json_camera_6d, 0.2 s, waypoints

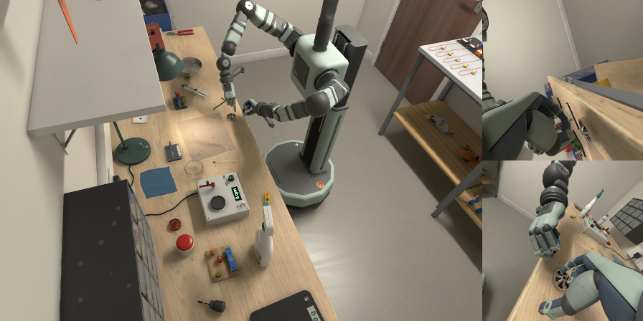R -32 -279 1574, 19 60 78, 5 78 -62, 41, tips 13 3 105, 13 76 105, 5 37 63, -8 34 56. L 4 -237 1553, -83 32 46, -3 80 -60, 0, tips 14 -32 91, 16 -44 92, 5 -38 53, -9 -36 47. Base. Camera 1115, 2 -62 -79
{"right": {"position": [-0.032, -0.279, 1.574], "rotation": [0.980, -0.155, -0.125, 0.046, 0.785, -0.618], "gripper": 0.041, "thumb": [0.013, 0.003, 0.105], "index": [0.013, 0.076, 0.105], "middle": [0.005, 0.037, 0.063], "ring": [-0.008, 0.034, 0.056]}, "left": {"position": [0.004, -0.237, 1.553], "rotation": [0.558, 0.513, 0.653, -0.026, 0.797, -0.604], "gripper": 0.000, "thumb": [0.014, -0.032, 0.091], "index": [0.016, -0.044, 0.092], "middle": [0.005, -0.038, 0.053], "ring": [-0.009, -0.036, 0.047]}, "base": [0.000, 0.000, 0.000]}

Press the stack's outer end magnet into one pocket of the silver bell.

{"right": {"position": [-0.033, -0.286, 1.566], "rotation": [0.981, -0.145, -0.126, 0.037, 0.785, -0.618], "gripper": 0.041, "thumb": [0.013, 0.003, 0.105], "index": [0.012, 0.076, 0.105], "middle": [0.005, 0.037, 0.063], "ring": [-0.008, 0.034, 0.056]}, "left": {"position": [0.005, -0.222, 1.531], "rotation": [0.669, 0.482, 0.566, -0.051, 0.789, -0.612], "gripper": 0.000, "thumb": [0.015, -0.039, 0.087], "index": [0.018, -0.036, 0.087], "middle": [0.005, -0.038, 0.052], "ring": [-0.009, -0.036, 0.047]}, "base": [0.000, 0.000, 0.000]}
